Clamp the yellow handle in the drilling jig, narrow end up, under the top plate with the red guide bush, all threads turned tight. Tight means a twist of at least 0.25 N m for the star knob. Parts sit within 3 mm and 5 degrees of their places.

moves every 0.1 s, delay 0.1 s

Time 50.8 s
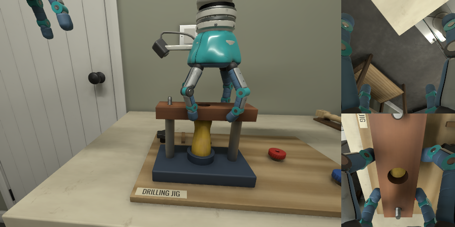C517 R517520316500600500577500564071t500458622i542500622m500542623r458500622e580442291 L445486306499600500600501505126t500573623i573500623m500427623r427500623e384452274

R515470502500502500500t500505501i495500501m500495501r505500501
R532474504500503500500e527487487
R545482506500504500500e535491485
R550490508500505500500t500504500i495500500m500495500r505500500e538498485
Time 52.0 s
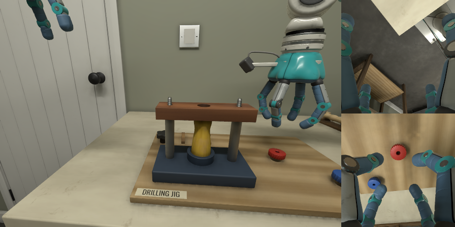C517 R559530323500600500585500553052t500466623i533500623m500532623r467500623e610446280 L445487306499600500600501505126t500573623i573500623m500427623r427500623e384452274

R500523499m500501500
R500509499
R500501499
hold
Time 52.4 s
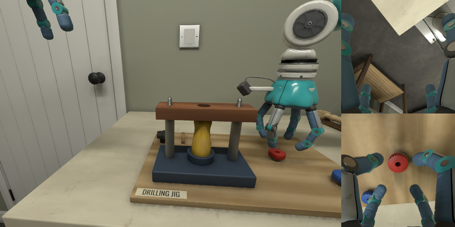C517 R559539323500600500585500553054t500466623i533500623m500533623r466500623e609452283 L445487306499600500600501505126t500573623i573500623m500427623r427500623e384452274

hold
R499507499t500505500i495500500m500495500r504500500
R498515499t500509500i491500500m500491500r509500500
R499517500t500503499i495500499m500495499r505500499 L500499499
R500514500t500512496i482500494m500482494r518500494
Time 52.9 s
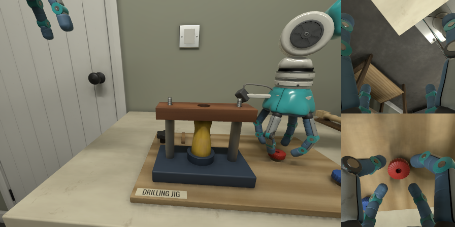C517 R558543323500600500585500553043t500472623i528500623m500529623r471500623e608454284 L445487306499600500600501505126t500573623i573500623m500427623r427500623e384452274

R500507499t500504500i496500500m500495500r504500500
Rt500502501
Rt500497502m500502502r498500502
Rt500510496i484500493m500484493r516500493
Rt500521489i470500483m500470482r530500483
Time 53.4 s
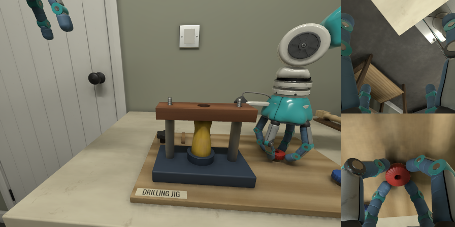C517 R558547323500600500585500553033t500476623i523500623m500522623r477500623e608456285 L445487306499600500600501505126t500573623i573500623m500427623r427500623e384452274

Rt500525485i466500476m500466476r534500477
Rm500468478
Rt500522487i468500478m500469478
hold
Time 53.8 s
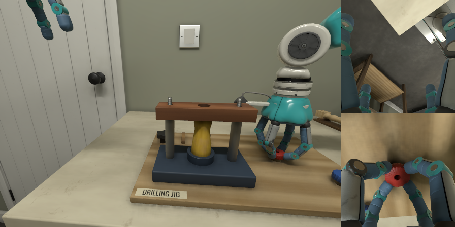C517 R558547323500600500585500553024t500480621i519500621m500518621r481500621e608456285 L445487306499600500600501505126t500573623i573500623m500427623r427500623e384452274

hold
R500482499
R499465499e503481492
R496452499e501475490
R492448500e499477491
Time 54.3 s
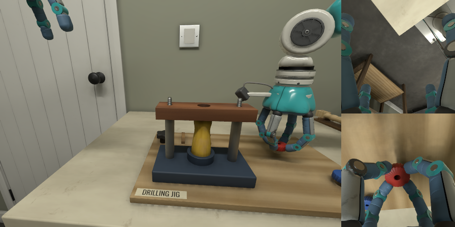C517 R558540323500600500585500553024t500480621i519500621m500518621r481500621e608452283 L445487306499600500600501505126t500573623i573500623m500427623r427500623e384452273

R480452504500498500500e489481498
R467459507500497500500e476484507
R456468507500496500500e467488512
R451476504500496500500e463492514
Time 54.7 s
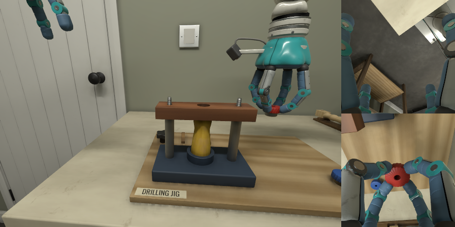C517 R550519325500600500583500555024t500480621i519500621m500518621r481500621e603443283 L445487306499600500600501505126t500573623i573500623m500427623r427500623e384452274

R450479496500496500500e463492511
R451479487500496500500e466490507
R454479478500496500500e470488503
R458482474500496500500e473488500
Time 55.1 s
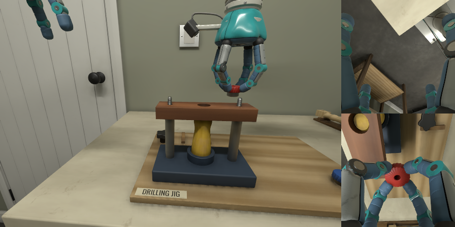C517 R528510324500600500580500560024t500480621i519500621m500518621r481500621e588439287 L445487306499600500600501505126t500573623i573500623m500427623r427500623e384452273

R470498479
R483512488500499500500
R493511495
hold
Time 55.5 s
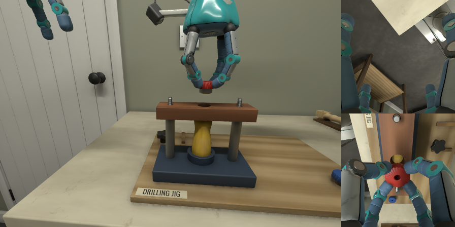C517 R514509316501600500577500563024t500480621i519500621m500518621r481500621e578437288 L445487306499600500600501505126t500573623i573500623m500427623r427500623e384452274

hold
hold
R502506500
R503513501
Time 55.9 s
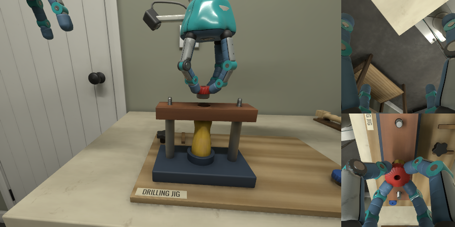C517 R514510316500600500577500564024t500480621i519500621m500518621r481500621e578437289 L445487306499600500600501505126t500573623i573500623m500427623r427500623e384452274

R502513500
R500510499
hold
R500499499
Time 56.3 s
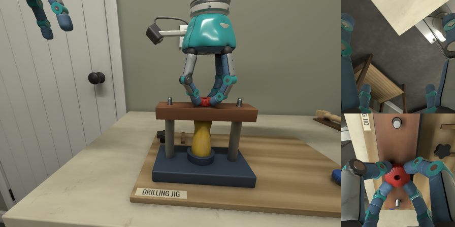C517 R515516316500600500577500564024t500480621i519500621m500518621r481500621e578440290 L445487306499600500600501505126t500573623i573500623m500427623r427500623e384452274

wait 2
Rt500511495i482500491m500482491r518500491
Rt500501500i499500500m500499500r501500500
R500499500t500499500i501500500m500501500r499500500
Rt500498500i501500500m500501500r499500500
hold
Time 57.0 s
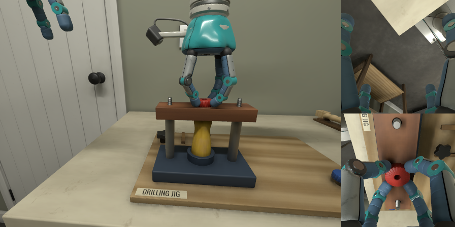C517 R514515317500600500577500564028t500478622i521500622m500520622r479500622e578440290 L445487306499600500600501505126t500573623i573500623m500427623r427500623e384452274

hold
R498492501500498500500
R495480505500495500500t500501499m500500499
R488478515500487500500t500491500i510500500m500511500r491500500
R479489528500477500500t500490501i512500501m500513501r487500501
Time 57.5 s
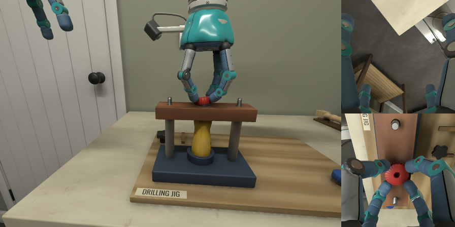C517 R513512318500600500575500566029t500477621i521500622m500520622r478500622e577439290 L445487306499600500600501505126t500573623i573500623m500427623r427500623e384452274

R472500537500470500500t500490501i512500501m500512501
R470505540500468501500t500495501i507500501m500507501r493500501e457525509
R473513537500470501500t500497501i504500501m500504501
R476523532501474500500
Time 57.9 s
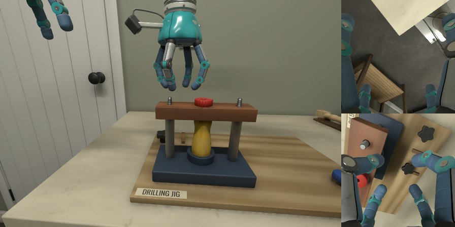C517 R503511333500600499542501591052t500467622i532500623m500532622r467500623e562447294 L445487306499600500600501505126t500573623i573500623m500427623r427500623e384452273

R482534525501481500500
R490543516501488500500
R496542507501494501500
R499534502
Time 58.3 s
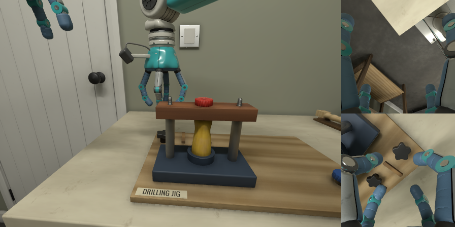C517 R495526344500600499514501599055t500465623i534500623m500534623r466500623e547463295 L445487306499600500600501505126t500573623i573500623m500427623r427500623e384452273

R500522500501500500500
hold
R500500499
hold
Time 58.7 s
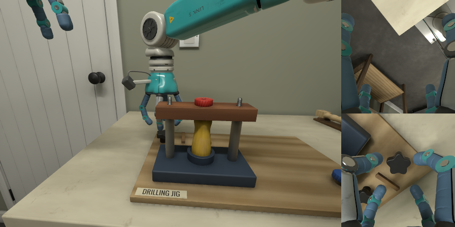C517 R495537345500600500512500599055t500465623i534500623m500534623r466500623e546469295 L445487306499600500600501505126t500573623i573500623m500427623r427500623e384452274

hold
R500508500t500505500i495500500m500496500r504500500
R501517500m500495500
R501520499i495500500m500495500r504500500
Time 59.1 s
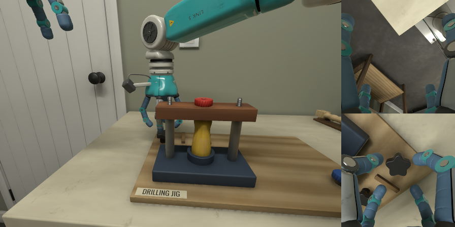C517 R495540345500600500512500599052t500468623i533500623m500533623r467500623e545470296 L445487306499600500600501505126t500573623i573500623m500427623r427500623e384452274

R500515500t500505500i495500500m500495500r504500500
R500508500i496500500m500495500r504500500
R500502499t500501500i499500500m500499500r501500500
Rt500505498i492500497m500492497r508500498
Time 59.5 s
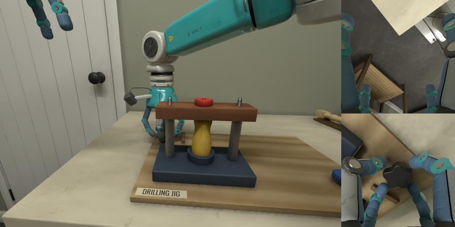C517 R495546345500600500512500599040t500473623i527500623m500527623r472500623e545475295 L445487306499600500600501505126t500573623i573500623m500427623r427500623e384452274

Rt500503500i496500500m500497500r503500500
Rt500504500i496500500m500496500r504500500
Rt500500501i499500500m500499500
Rt500506497i489500495m500488495r512500495
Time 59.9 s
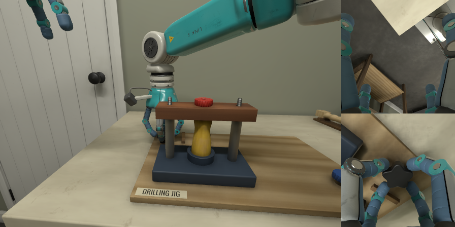C517 R495546345500600500512500599035t500476623i524500623m500524623r475500623e545475295 L445487306499600500600501505126t500573623i573500623m500427623r427500623e384452274

Rt500513494i480500490m500480490r520500490
Rt500515493i478500489m500478489r523500489
Rr522500490
Rt500513494i480500490
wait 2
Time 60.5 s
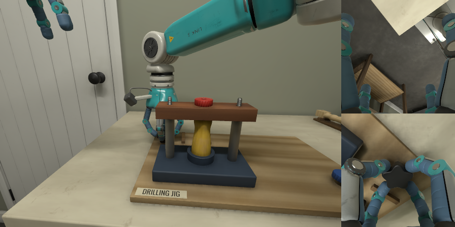C517 R495546345500600500512500599032t500477622i522500622m500522622r476500622e545475295 L445487306499600500600501505126t500573623i573500623m500427623r427500623e384452274

R500485499
R500471498500499500500
R501460495500497500500
R502455490500494500500
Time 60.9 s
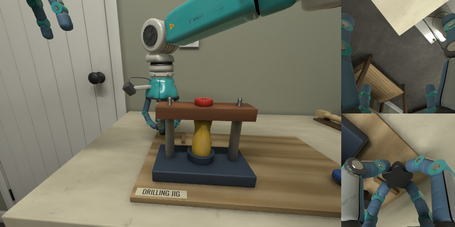C517 R495538345500600500511500599032t500477622i522500622m500522622r476500622e546471295 L445487306499600500600501505126t500573623i573500623m500427623r427500623e384452274

R503454484500489500500
R503456479500484500500
R505460473499479500500e521468497
R506464468499475500500
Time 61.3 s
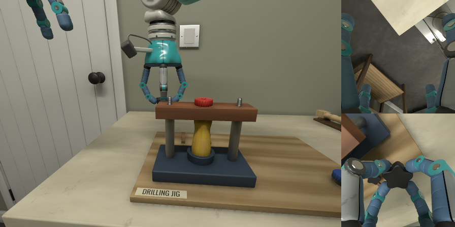C517 R496518338500600500491500600032t500477622i522500622m500522622r476500622e553458296 L445487306499600500600501505126t500573623i573500623m500427623r427500623e384452274

R506468464500472499500
R506472463500471499500
R505478468499476500500
R504484476499482500500
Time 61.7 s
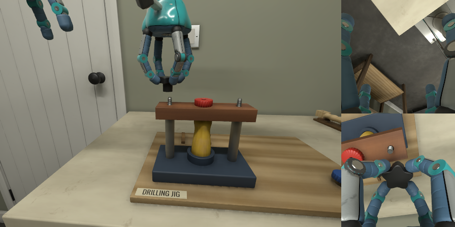C517 R498506322500600501451499587032t500477622i522500622m500522622r476500622e563446294 L445487306499600500600501505126t500573623i573500623m500427623r427500623e384452274

R503491487499490500500
hold
hold
hold
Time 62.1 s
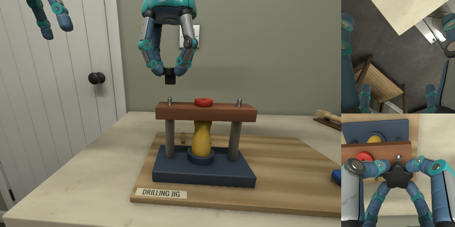C517 R499503318500600500440500580032t500477622i522500622m500522622r476500622e567444293 L445487306499600500600501505126t500573623i573500623m500427623r427500623e384452274

hold
hold
R499499499
R499500499
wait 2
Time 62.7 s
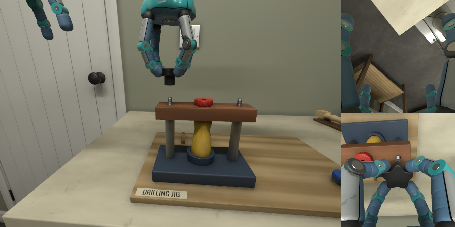C517 R499503318500600500441500581032t500477622i522500622m500522622r476500622e566444293 L445487306499600500600501505126t500573623i573500623m500427623r427500623e384452274

hold
R500502499500496500500
R500505499500493500500
R500507499500492500500i481501491m499479490r522501489
R500507499500492500500i481501491m499479490r522501489
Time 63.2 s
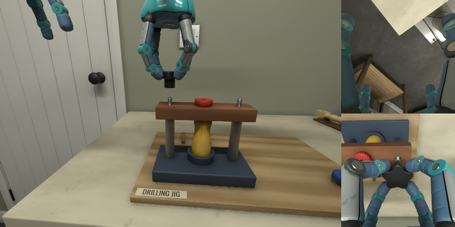C517 R499504318500600500437500577032t500477622i522500622m500522622r476500622e566445293 L445487306499600500600501505126t500573623i573500623m500427623r427500623e384452274

R500507500500494500500i481501491m499479490r522501489
R500508500501496500500i481501491m499479490r522501489
R500509499501497500500i481501491m499479490r522501489
R500508499500499500500i481501491m498479490r522501489
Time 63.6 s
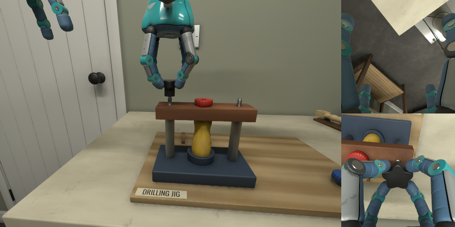C517 R499508318500600500430500571032t500477622i522500622m500522622r476500622e566448294 L445487306499600500600501505126t500573623i573500623m500427623r427500623e384452274

R501504499i481501491m498479490r522501489
R500501499i481501491m498479490r522501489
R500500499i481501491m498479490r522501489
Ri481501491m498479490r522501489
R500500499500504500500t500512494i482501492m498481491r521501490
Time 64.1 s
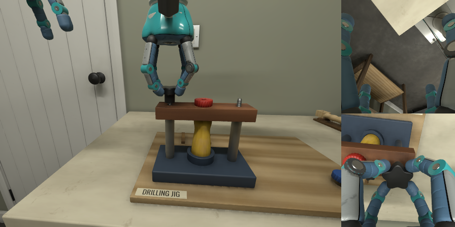C517 R499511318500600500429500570031t500477622i522500622m500522622r476500622e566449295 L445487306499600500600501505126t500573623i573500623m500427623r427500623e384452274

R500499499500524500500t500511495i484501493m498482492r519501491e498494498
R500499499500545500500t500510496i485501494m498484493r518501492
R501499499501554500500t500509496i486501494m498484493r517501493
R501499499501556500500i487501494m498485494r516501493
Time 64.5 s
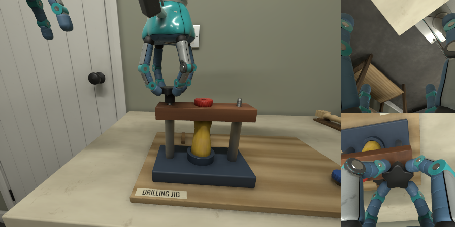C517 R499511318500600500457500590032t500477622i522500622m500523622r476500622e566447294 L445487306499600500600501505126t500573623i573500623m500427623r427500623e384452274

R501499499501556500500i487501494m498486494r515501493e497488495
R501499499501556500500t500508497i487501495m498486494r515501494
R501499499501556500500i487501495m498486494r515501494
R501499499500556501500i487502495m498486494r515502494e496488494
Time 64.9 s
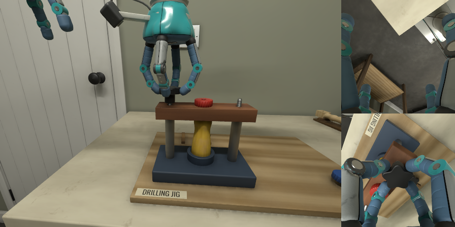C517 R499511318500600500539500592032t500477622i522500622m500523622r476500622e565442292 L445487306499600500600501505126t500573623i573500623m500427623r427500623e384452274

R501499499501556501500i487502495m498486494r515502494
R501499498501557500500i487502495m498486495r514502494
R501499498500556500500i487502495m498486495r514502494
R501499499500556500500i487502495m498486494r514502494e491487492
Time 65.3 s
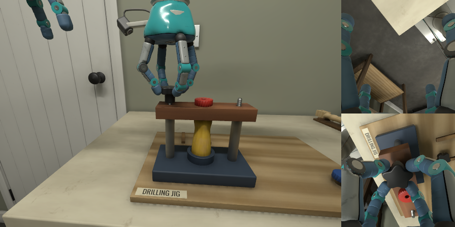C517 R499511318500600500595500531032t500477622i522500622m500523622r476500622e563437289 L445487306499600500600501505126t500573623i573500623m500427623r427500623e384452274

R500499498501556500500i487502495m498486494r514502494
R500498498501556499500i488502495m498487494r515502494
R500498498500556500500i488502495m498487494r514502494
R500499499501556500500i488502495m498487494r514502494
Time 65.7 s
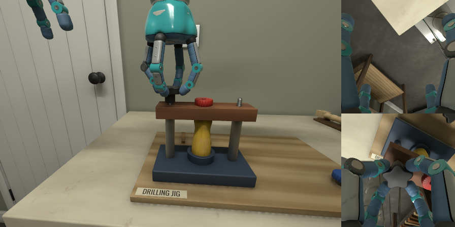C517 R499511317500600500586500449032t500477622i522500622m500523622r476500622e559431285 L445487306499600500600501505126t500573623i573500623m500427623r427500623e384452274

R500498499501556500500i488502495m498486494r514502494e486487489
R499498499500557500500i488502495m498487494r514502494
R499498499500556500500i488502495m498487494r514502494
R499498499501556500500i488502495m498486494r514502494
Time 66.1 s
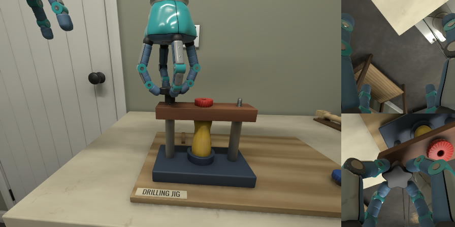C517 R499511317500600500518500402032t500477622i522500622m500523622r476500622e554426281 L445487306499600500600501505126t500573623i573500623m500427623r427500623e384452274

R499498499501556500500i488502495m498486494r514502494
R499498499501555500500i488502495m498486494r514502494
R499498499501555501500i488502495m498486494r514502494e487494490
R499498500500556501500t500506498i491501497m498490496r511501496e494498496
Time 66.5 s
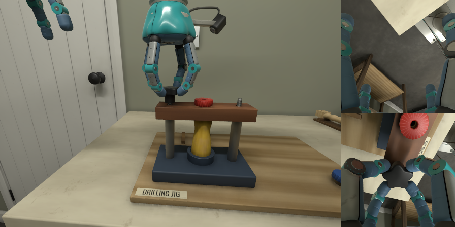C517 R499511317500600500438500421032t500477622i522500622m500523622r476500622e547422276 L445487306499600500600501505126t500573623i573500623m500427623r427500623e384452274

R499498500500556500500t500502499i497500499m499496499r504500499e498500500
R499498500500552500500t500499500i501500500m500501500r499500500
R499498499501533500500t500498500i502500500m500502500r498500500
R499498499501507500500t500497500i503500500m500503500r497500500
